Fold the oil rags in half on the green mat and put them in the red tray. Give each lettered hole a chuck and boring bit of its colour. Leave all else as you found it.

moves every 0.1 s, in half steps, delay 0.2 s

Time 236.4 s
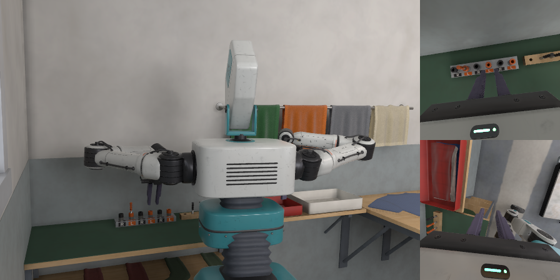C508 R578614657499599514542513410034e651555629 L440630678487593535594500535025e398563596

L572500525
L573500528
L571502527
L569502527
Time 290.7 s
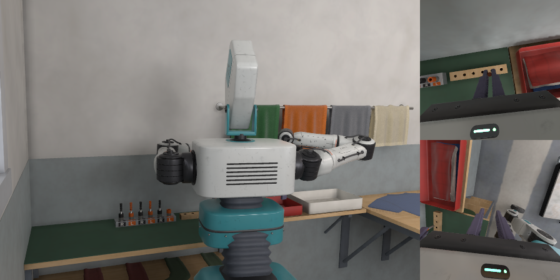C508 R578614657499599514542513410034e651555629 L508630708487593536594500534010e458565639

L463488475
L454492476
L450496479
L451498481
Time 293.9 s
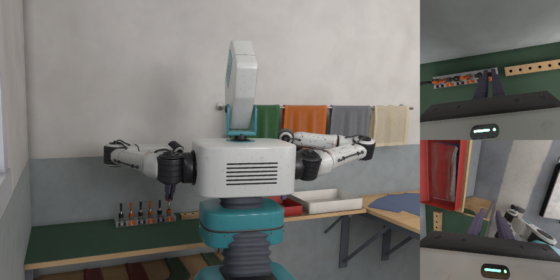C508 R578614657499599514542513410034e651555629 L454629692487593535594500534010e411564615

L500510500
L500510500
L500510500
L500512500
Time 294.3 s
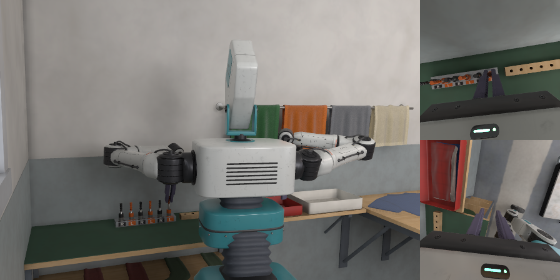C508 R578614657499599514542513410034e651555629 L454631692487593535594500534010e411565615

L500512500
L500510500
L500510500
L500510500
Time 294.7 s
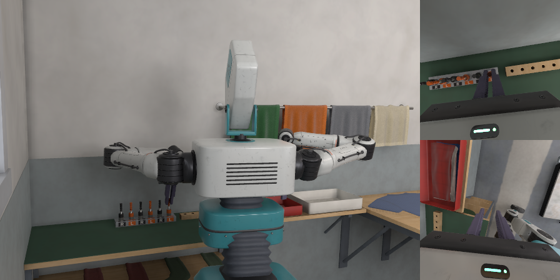C508 R578614657499599514542513410034e651555629 L454634692487593535594500534010e411566615

L500508500
L500506500
L500508500
hold
hold
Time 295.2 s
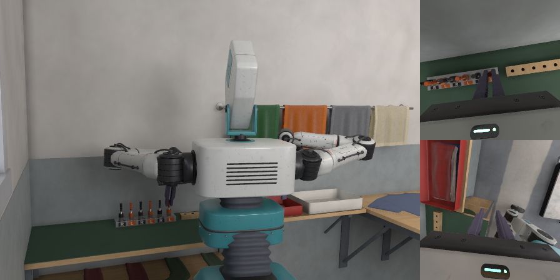C508 R578614657499599514542513410034e651555629 L454635692487593535594500534010e411567615

L500504500
L500502500500500500515
hold
L500500500
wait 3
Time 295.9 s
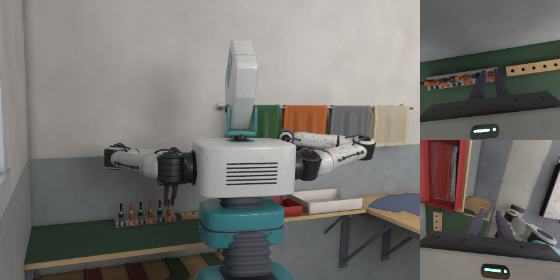C508 R578614657499599514542513410034e651555629 L454636692487593535594500534023e411567615

hold
hold
hold
L502494488
L507488477
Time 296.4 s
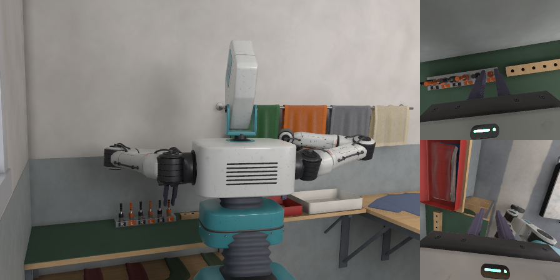C508 R578614657499599514542513410034e651555629 L454635692487593535594500534025e411567615

L511482470
R500500500500500500508 L513480466500500500509
L512478464
R500500500500500500525 L511478461500500500527
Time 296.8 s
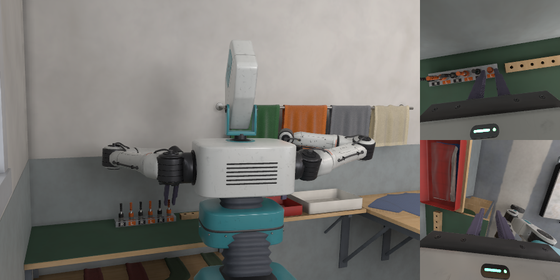C508 R578614657499599514542513410034e651555629 L455634689487593535594500534025e410566613

L509476461
R500500500500500500538 L506474457500498500539
L501474453
R500500500500500500516 L495474453502500501518
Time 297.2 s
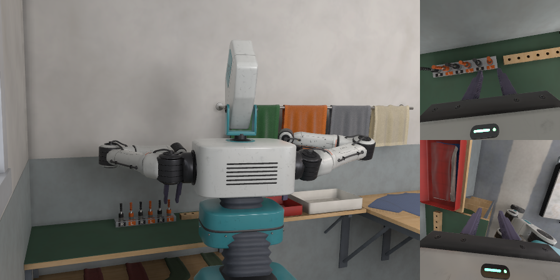C508 R578614657499599514542513410049e651555629 L458629681487592536594500534042e407564610

L490474453
R500500500500500500515 L486474452500500500516
L484476453
R500500500500500500512 L482478457499500502513
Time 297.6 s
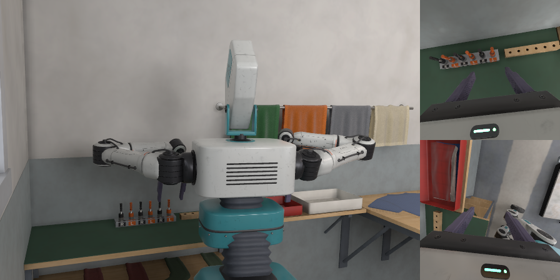C508 R578614657499599514542513410092e651555629 L457622669486592538594500535089e403561604

L481478461
R500500500500500500509 L479480464500500500510
L480484469
L482486474502500501500
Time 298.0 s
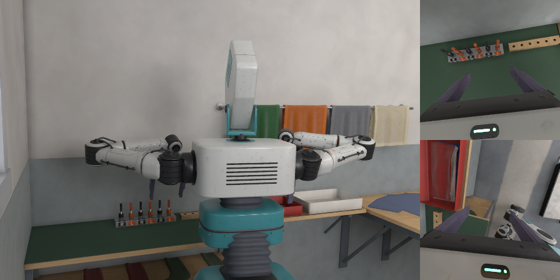C508 R578614657499599514542513410119e651555629 L454617660486592538594500534118e399560596

L491492486
hold
L500502500
hold
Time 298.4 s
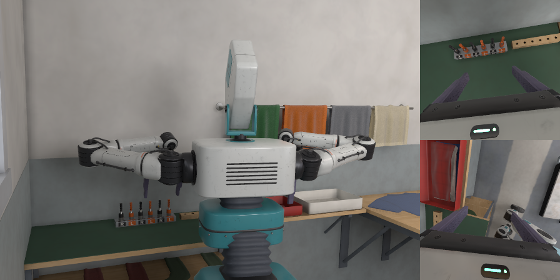C508 R578614657499599514542513410128e651555629 L450614654486591539594500534128e396559589

hold
hold
hold
hold
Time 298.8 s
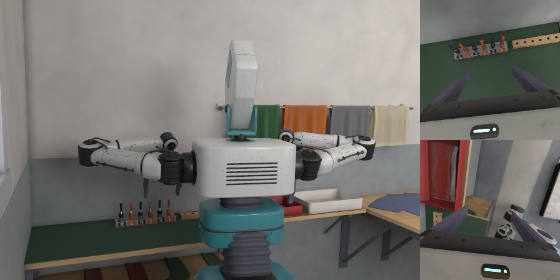C508 R578614657499599514542513410128e651555629 L450614654486591539594500534128e396559589

hold
hold
hold
hold
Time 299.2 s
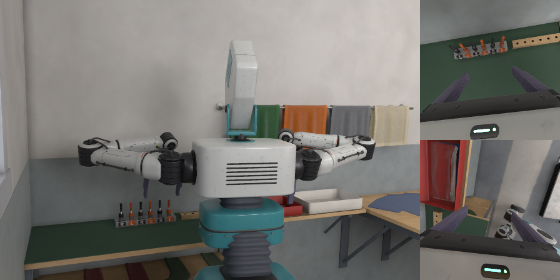C508 R578614657499599514542513410128e651555629 L450614654486591539594500534128e396559589

done
